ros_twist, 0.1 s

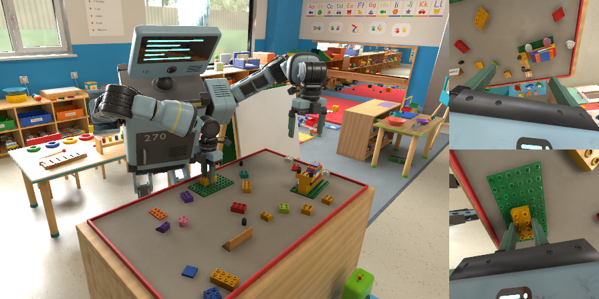R 397 94 46, 0 0 -100, 92 39 0, 30. L 540 411 246, 1 0 -100, 0 100 0, 110. Base. Camera 1383 -243 598, -85 35 -38, 37 93 2

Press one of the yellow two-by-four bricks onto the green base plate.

right_twist: {linear: {x: 0.000, y: 0.000, z: 0.000}, angular: {x: 0.00, y: 0.00, z: 0.00}}
right_gripper: {position: 0.000}
left_twist: {linear: {x: 0.000, y: 0.000, z: 0.000}, angular: {x: 0.00, y: 0.00, z: 0.00}}
left_gripper: {position: 0.110}
cmd_vel: {linear: {x: 0.000, y: 0.000}, angular: {z: 0.00}}
